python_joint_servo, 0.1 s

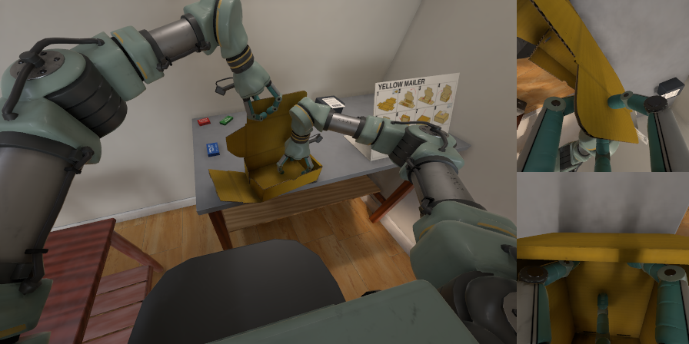R joints 81 44 -82 96 -136 109 33, 541 -259 19, 8 -2 -100, -95 30 -8, 77, tips 0 -46 147, 41 23 146, -40 23 146. L joints 107 -2 -87 58 -95 91 43, 564 -151 248, 7 -43 -90, 99 16 0, 9, tips 0 16 136, 9 -5 135, -9 -5 134. Torso joints 269. Base. Camera 102 -19 505, 67 -15 -73, -22 -97 0
right.servo_j([1.408, 0.773, -1.439, 1.669, -2.370, 1.895, 0.584])
right.gripper.move(0.077)
right.move_thumb(0.000, -0.046, 0.147)
right.move_index(0.041, 0.023, 0.146)
right.move_middle(-0.040, 0.023, 0.146)
left.servo_j([1.872, -0.031, -1.524, 1.008, -1.656, 1.588, 0.758])
left.gripper.move(0.009)
left.move_thumb(0.000, 0.016, 0.136)
left.move_index(0.009, -0.005, 0.135)
left.move_middle(-0.009, -0.005, 0.134)
torso.move(0.269)
base.move(0.000, 0.000, 0.000)

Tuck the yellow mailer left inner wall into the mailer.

right.servo_j([1.385, 0.771, -1.440, 1.659, -2.376, 1.871, 0.588])
right.move_index(0.041, 0.023, 0.147)
right.move_middle(-0.041, 0.024, 0.146)
left.servo_j([1.874, 0.043, -1.525, 1.068, -1.649, 1.599, 0.742])
left.gripper.move(0.085)
left.move_thumb(0.000, 0.053, 0.146)
left.move_index(0.045, -0.026, 0.147)
left.move_middle(-0.044, -0.025, 0.146)
